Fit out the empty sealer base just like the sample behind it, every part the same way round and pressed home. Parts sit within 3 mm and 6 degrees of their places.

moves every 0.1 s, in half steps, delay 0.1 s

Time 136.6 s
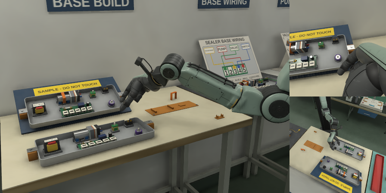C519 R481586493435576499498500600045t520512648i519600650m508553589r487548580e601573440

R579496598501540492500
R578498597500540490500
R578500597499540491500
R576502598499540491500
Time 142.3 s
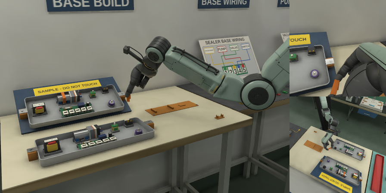C519 R478580501451587505506497600018t519529648i520579650m509554576r486552568e585564444

R415504411500466503500
R418506411498466501500
R420508414498468501500
R425510421500470503500
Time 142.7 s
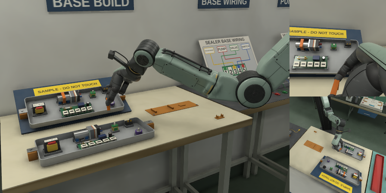C519 R459581480451587493480497598018t519529648i520579650m509554576r486552568e577559440

R434512431500474503500
R444516442498478501500
R455520453500482500500
R466524465500486503500
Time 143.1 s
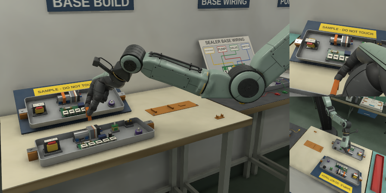C519 R445585464453587483462497593018t519529648i520579650m509554576r486552568e571554437

R481526479500492503500
R490524490498496501500
R496514498
hold
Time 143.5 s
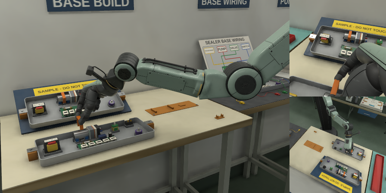C519 R441590459454586480457497590018t519529648i520579650m509554576r486552568e570553436

hold
hold
R500502500500498500500
R498504501
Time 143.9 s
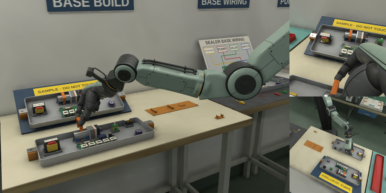C519 R441590460453586480457497590018t519529648i520579650m509554576r486552568e570553436

R500512503
R501518502
R503522500
R500520500
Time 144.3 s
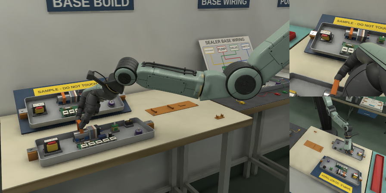C519 R441593460454586480456498590018t519529648i520579650m509554576r486552568e570553436

R500520500
R500520500
R500516500
R500514500502498499500
